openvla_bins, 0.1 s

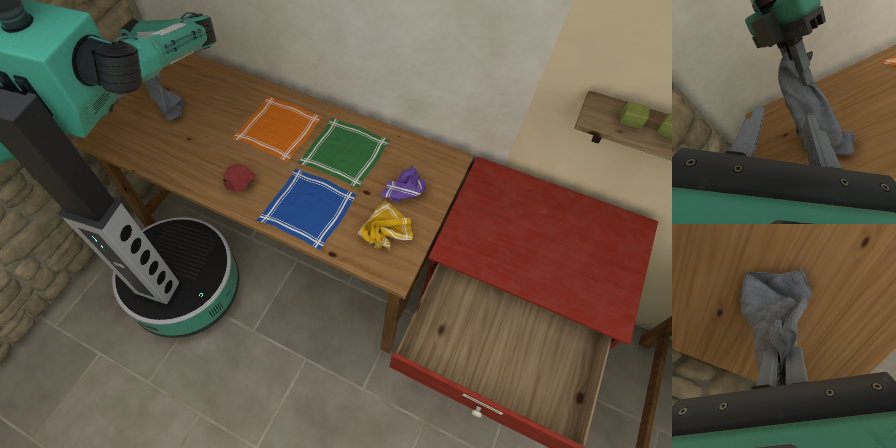R -751 -609 2010, 3 53 85, 20 83 -53, 5. L -863 -538 1945, 57 -62 53, 66 74 15, 44. Base. Camera 2385, -4 -52 -85

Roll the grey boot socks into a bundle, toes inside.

127 128 129 127 121 115 0 128 128 128 128 128 128 101 128 128 128
